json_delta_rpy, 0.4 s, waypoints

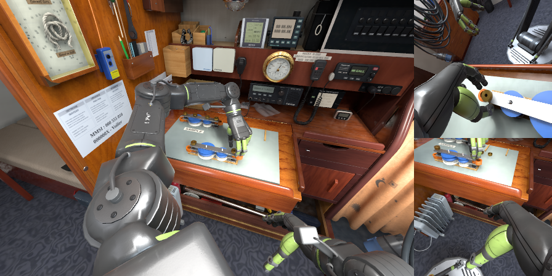R 282 141 63, -42 30 -86, 73 67 -12, 96, tips 15 -12 123, 21 106 124, 4 106 125, -13 107 122, -28 104 102. L 413 446 75, 1 -1 -100, 13 99 0, 40, tips 15 -19 124, 24 -74 125, 6 -74 125, -10 -40 66, -21 -39 60. Base. Head 59 38. Camera 65 78 527, 40 67 -62, 86 -51 0

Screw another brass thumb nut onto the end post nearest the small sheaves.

{"right": {"position": {"x": 0.1, "y": -0.2, "z": 0.0}}, "left": {"position": {"x": -0.4, "y": -0.6, "z": 10.9}, "rotation": {"roll": -0.1, "pitch": 0.1, "yaw": 1.5}, "thumb": {"thumb_x": 0.1, "thumb_y": 0.3, "thumb_z": 0.0}, "index": {"index_x": 0.0, "index_y": -0.1, "index_z": 0.0}, "middle": {"middle_x": 0.0, "middle_y": -0.1, "middle_z": 0.0}, "little": {"little_x": 0.2, "little_y": 0.0, "little_z": 0.1}}, "base": {"forward": 0.1, "left": -0.1, "turn_left": 0.0}}
